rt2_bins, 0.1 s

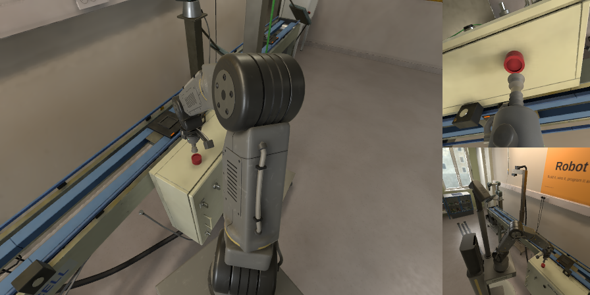R 449 -125 66, 0 0 -100, -28 96 0, 40. Base. Head -38 48. Camera 2 103 630, 53 -41 -74, -62 -79 0

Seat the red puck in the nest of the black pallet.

0 128 127 125 128 128 128 0 128 128 128 128 128
